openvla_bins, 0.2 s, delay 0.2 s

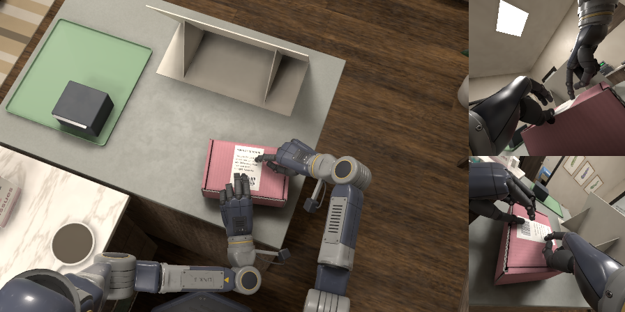R 121 31 1196, -17 23 96, -80 -60 0, 0, tips 33 78 94, 35 108 122, 5 40 64, -10 37 59, -22 38 55. L 16 66 1156, -8 -70 71, 5 71 70, 12, tips 15 -34 124, 24 -61 126, 6 -61 125, -10 -40 66, -21 -40 59. Base. Camera 2096, 0 -34 -94

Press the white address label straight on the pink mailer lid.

150 130 111 128 128 128 0 128 128 128 127 130 127 128 128 128 128 128 128 128 128 128 116 121 110 128 128 128 80 129 128 128 128 128 128 128 128 128 128 128 128 128 128 128 128 128 128
